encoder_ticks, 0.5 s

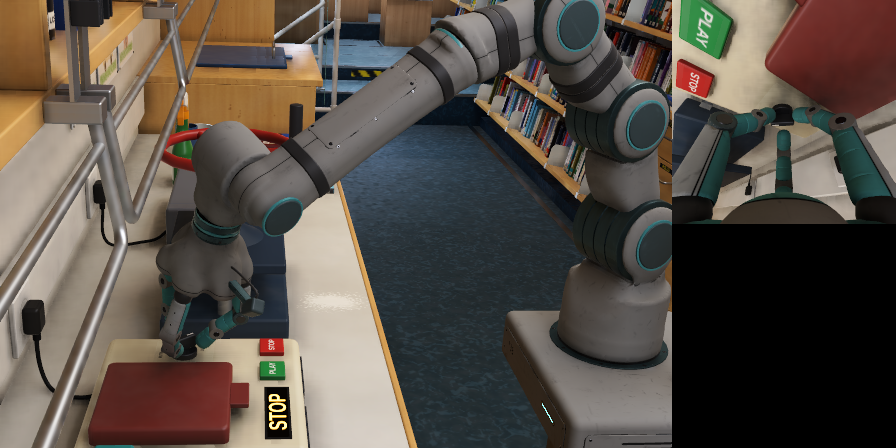R joints -21 17 16 90 -24 53 27, 647 73 105, 23 -26 -94, 97 15 20, 29, tips 0 -24 179, 21 12 179, -21 12 179. Camera 556 1135 663, -9 -93 -35, -100 8 4
1812,2240,2228,3067,1773,2646,2359,29,0,-24,179,21,12,179,-21,12,179

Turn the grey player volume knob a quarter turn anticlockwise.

1817,2247,2227,3062,1788,2646,2344,2,0,-15,179,15,8,179,-14,8,179
